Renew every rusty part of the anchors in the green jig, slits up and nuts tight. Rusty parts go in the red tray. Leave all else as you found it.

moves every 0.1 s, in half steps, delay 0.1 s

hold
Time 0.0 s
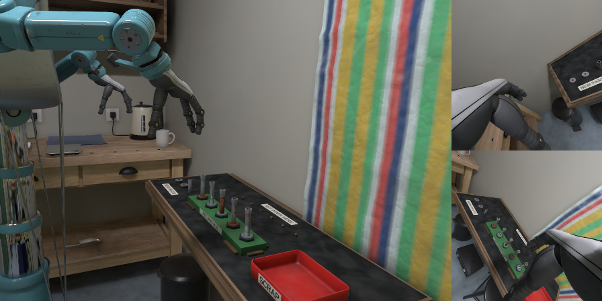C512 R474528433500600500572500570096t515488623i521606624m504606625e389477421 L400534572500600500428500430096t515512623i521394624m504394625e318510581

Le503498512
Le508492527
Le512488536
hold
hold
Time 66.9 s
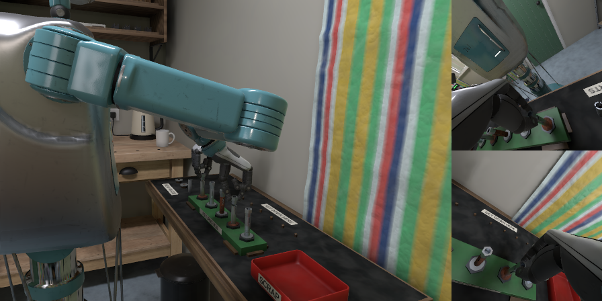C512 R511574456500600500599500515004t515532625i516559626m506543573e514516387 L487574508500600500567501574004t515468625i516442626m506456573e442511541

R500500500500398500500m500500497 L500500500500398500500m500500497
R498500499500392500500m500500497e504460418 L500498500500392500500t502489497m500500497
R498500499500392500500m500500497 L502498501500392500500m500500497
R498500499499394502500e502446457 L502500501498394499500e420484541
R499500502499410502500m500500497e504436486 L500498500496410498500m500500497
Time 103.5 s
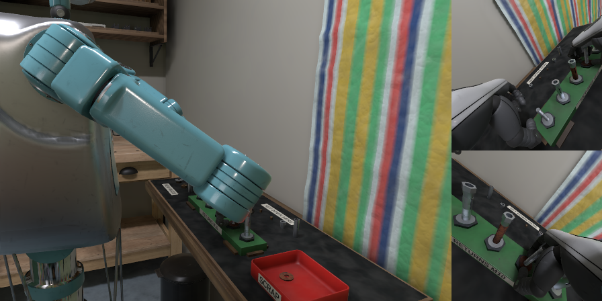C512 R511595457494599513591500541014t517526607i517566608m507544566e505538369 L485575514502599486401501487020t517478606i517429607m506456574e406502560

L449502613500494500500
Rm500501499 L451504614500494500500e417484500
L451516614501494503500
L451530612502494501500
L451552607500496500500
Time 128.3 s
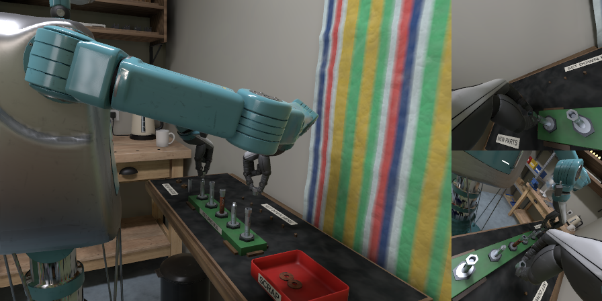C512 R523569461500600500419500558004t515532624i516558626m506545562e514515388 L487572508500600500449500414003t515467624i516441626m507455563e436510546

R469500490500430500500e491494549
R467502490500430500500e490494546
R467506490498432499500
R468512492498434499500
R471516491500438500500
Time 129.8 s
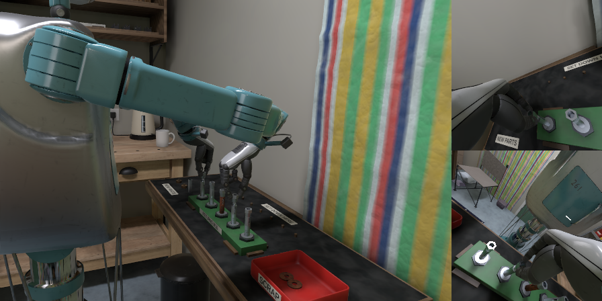C512 R510573457501600500406501467004t515532624i516558626m506545562e510515404 L488573508500600500449500414003t515467624i516441626m507455563e436510546

R500506500 L500504500
R500504500 L500504500
R500502500
Lt502489497i501512496
hold
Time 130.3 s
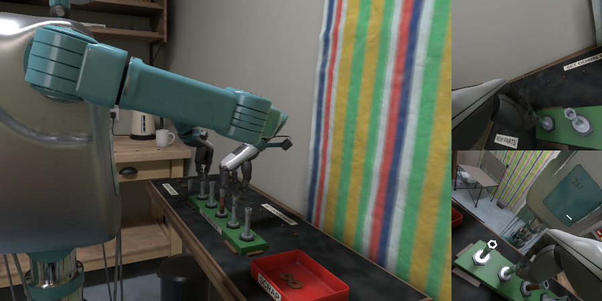C512 R510574457501600500406501467004t515532624i516558626m506545562e510516404 L488574508500600500449500414003t515467624i516441626m507455563e436511546

hold
R500502500502542501500e512504464 L500502500500542500500
R500502500502586501500 L500502500500586500500
R501502498500604500500 L498502499500604500500e421464552
R500502500500606500500 L498502499500606500500
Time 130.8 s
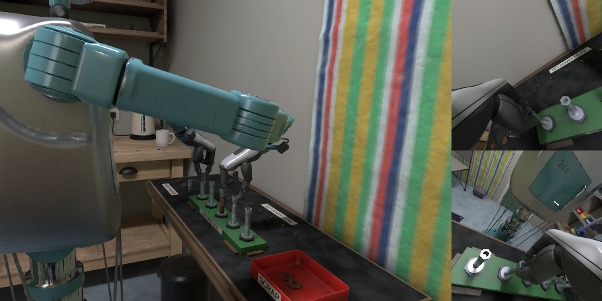C512 R510574457501600500400501505004t515532624i516558626m506545562e512517396 L488574508500600500420500440004t517467625i516441626m507455563e430508550

R500502500502606501500e510510397 L500502500500606500500
R502502501502604501500 L498502499500604500500
R503502499501596503500 L498502499497596501500e467456514
R501502498504586502500 L498502499497588501500
R500502500502574501500 L500502500498576499500e519430491
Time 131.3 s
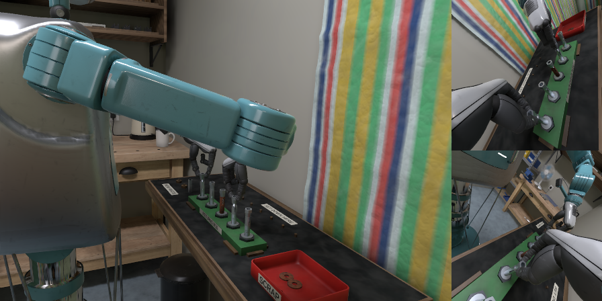C512 R511574457501600499444501583004t515532624i516558626m506545562e514519372 L487574508499600500404499527004t517467625i516441626m507455563e414498558

R500502500502558501500 L502502501498558499500
R500502500502546501500 L504502506500544500500e525464487
R500502500502542501500 L503502503500540500500e504512500
R500500500500542500500 L500502500500542500500
R500502500499552502500 L498502499500552500500e493566506
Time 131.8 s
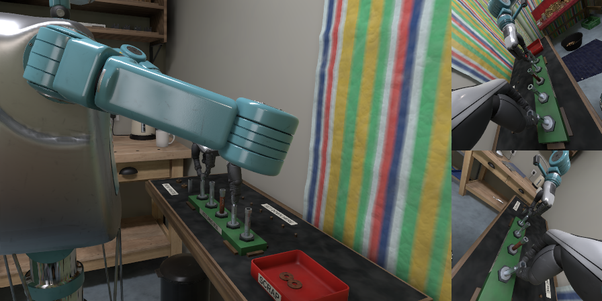C512 R510574457500600500493500600004t515532624i516558626m506545562e513518362 L488574508500600500430500572004t517467625i516441626m507455563e418491557

R501504498499570502500e489526495 L498502499500570500500t499489497e504578500
R501502498500586500500 L497502501499586502500
R500502500500596500500 L498502499499598502500
R502502501500602500500 L499502497499604502500
R502502501500606500500 L498502499500606500500e581516453
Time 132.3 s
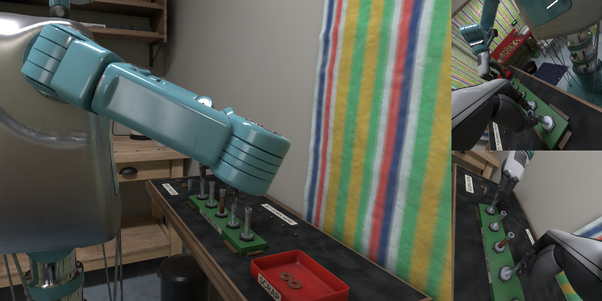C512 R511574457499600499565501576004t515532624i516558626m506545562e510528366 L488574508500600500501500600004t516467625i516441626m507455563e427505552

R500502500501606498500 L498502499500606500500
R498502499498606499500t503511497i501491497e479540594 L498502499502606501500
R499502497498596499500 L498502499501596503500
R498502499498558499500 L499500502501558503500
R498502499498522499500 L499500502502522501500
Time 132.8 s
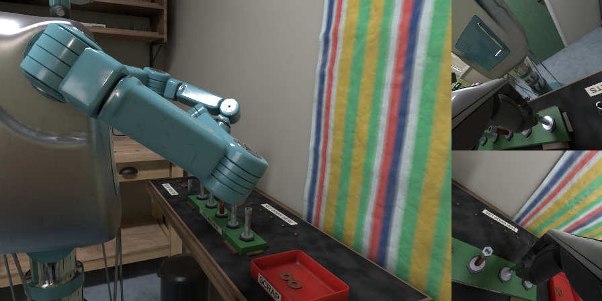C512 R511574456500600501600500507004t515532624i516559626m506545562e506536383 L488574507500600499572501569004t516467625i516441626m507455563e443506541

hold
hold
Rt502508498i501493498 L500502500502498501500t500492498i502509498
R500502500500496500500t500502499i500498499 Lt500498499i500502499
R502502501500492500500t500499500i500501500 L499502502500494500500t500501500i500499500
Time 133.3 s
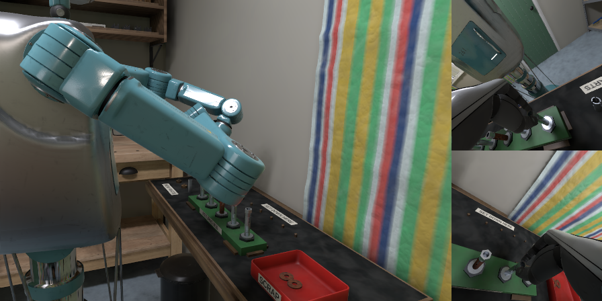C512 R511574456500600500600500503005t516532624i516559626m506545562e505537386 L487574508500600500575500567004t516467625i516441626m507455563e445506539

R502502501500484500500t500498500i500501500 L499502502500484500500t500501500
R502500501499450502500t500498500i500502500 L500502500500450500500t500502500i500498500e472496529
R500500500499416502500t500498500i500502500e526464424 L500500500500414500500t500502500i499498500
R500500500500398500500t500495500i499506500m500500502 L500498500500396500500t500506500i499493500m500500502
R499498502500394500500t500496500m500499505 L500498500500394500500t500504500i500495500m500501505e418492555
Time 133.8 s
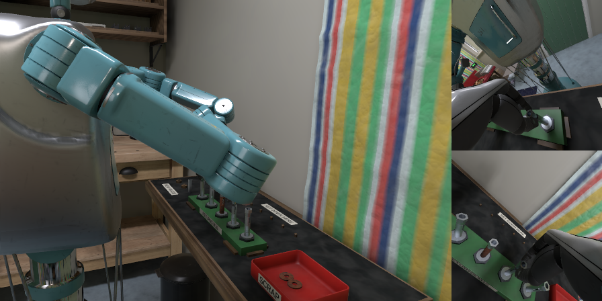C512 R511575456499600499584501554010t515529624i515563626m506545563e509531372 L488574508500600501529499596010t515471625i515437626m507455563e434505548

R497498501500392500500t500498500m500497506 L500500500498394499500t500502500m500501504
R500498500502396501500t500501500i500501500m500500505 L502498501498396499500m500501507e425478540
R500500500502408501500t500501500m500500504e514450469 L502498501498408499500m500500504
R502498501502420501500m500501504 L502498501498420499500m499499504e461458518
R502498501501428503500m500501503 L499500502500428500500i500501499m499500502
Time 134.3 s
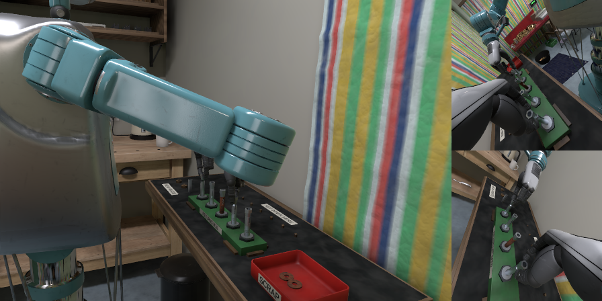C512 R510575456501600499519501598013t515527624i515567626m506544570e511521361 L488574508500600500451500587013t515473625i515433626m507457570e419501557

R502498501502436501500m500500502 L499500502500436500500m500500502
R502498501500442500500m500500502 L499500497498442499500t500499500m500500502e481492507
R500498500500444500500 L499500497498444499500m500500502e477528507
R497500501500438500500m500500502 L500500500500438500500e473554507
R498500499500424500500 L501500503500424500500e478572501
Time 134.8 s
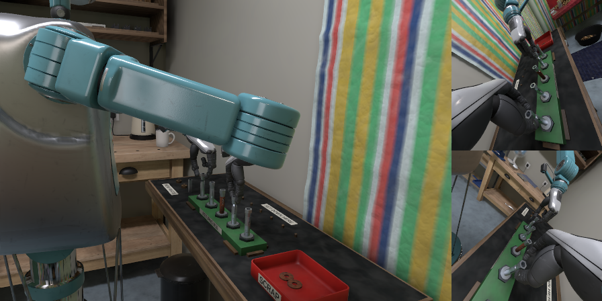C512 R511574457500600500457500590013t515527624i515567626m507544573e514517366 L487574508499600500409499542012t515472625i516434625m506457574e412499559

R498502499500410500500 L503500503500408500500
R499500502500400500500 L505498504501398498500
R499500502498396499500 L504498502502394496500
R500498500498394499500e494486605 L502498501501392498500
R498500499500400500500e491476597 L500498500500400500500
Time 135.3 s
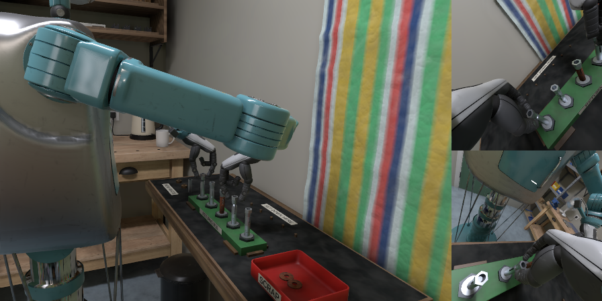C512 R510574457500600500405500532013t515527624i515567626m507544574e514518383 L488574508500600500407500463012t515472625i516434625m506457574e416512556

R500498500500438500500 L500500500502438501500
R500498500499476497500 L500500500502476501500
R501500498499496497500 L498502499502496501500
hold
Rt500503500i500496500 Lt500496499i500501500
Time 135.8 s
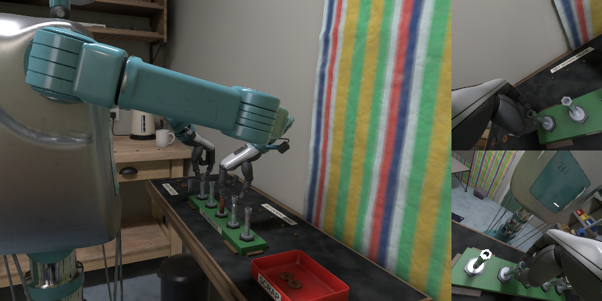C512 R510574456500600500400500495013t515527624i515567626m507544574e513515397 L487574508501600500428500431012t515472625i516434625m506457574e426517550

Rt500505500i501493500 Lt500494499i500503500
R500500500500502500500 L500500500500498500500
R500500500500504500500t500504500i501493500 L500500500500500500500t500496500i500504500
R500500500500506500500t500504500i501493500 L503500499500504500500i500504500
R500500500500508500500t500502499i500496498 L502500501500508500500t500497500i500504500
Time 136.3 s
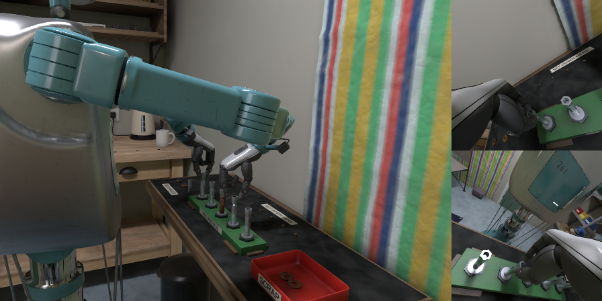C512 R510574456500600500400500497005t515531625i516560626m507544574e513515396 L488574508500600500427500431005t516467624i516437625m506457574e427517550

R500502500500518500500t500506498i500493497m500500498 L500500500500518500500t500499500i500501500
R500502500500550500500t501511497i501491496m500500497 L500500500500552500500t500495498i500504498m500500499e462474525
R502500501500584500500t501512497 L500502500499586502500t500492497i501508497m500500497
R500500500500602500500t502512497i502490497m500500497e510502401 L498500499500602500500t500491497i501509497
R500500500502604501500t502511497m500500497 L499500497500604500500m500500497
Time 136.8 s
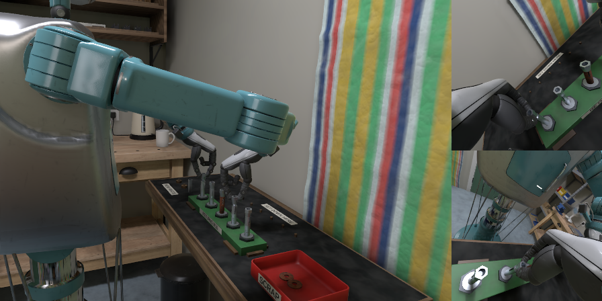C512 R510574457501600499409501541004t514532624i516558625m507544572e514516386 L488574508499600500404499471003t516466624i515439625m506457572e419513555

R502500501502594501500m500500497 L501500498498596499500m500500497e463456518
R503500499502584501500m500500497 L500500500498586499500m500500497
R503500499502576501500 L499500502498578499500m500500497
R500500500502570501500m500500497 L502500501498570499500
R500502500500566500500 L502498501500566500500m500500497
